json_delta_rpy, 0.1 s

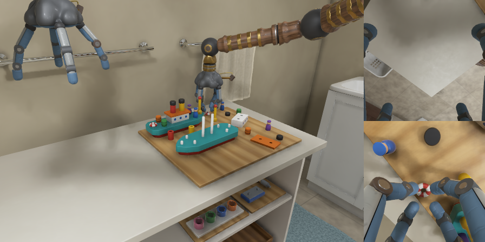R 802 -209 54, 0 0 -100, -26 97 0, 35, tips 0 -27 179, 27 0 179, 0 27 179, -27 0 179. L 639 414 347, 0 0 -100, 0 -100 0, 195, tips 0 110 179, 110 0 179, 0 -110 179, -110 0 179. Camera -106 504 501, 77 -48 -42, -53 -85 0

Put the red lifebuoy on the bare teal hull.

{"right": {"position": {"x": -0.8, "y": -0.6, "z": -0.8}}, "left": {"position": {"x": 0.0, "y": 0.1, "z": 0.0}}}
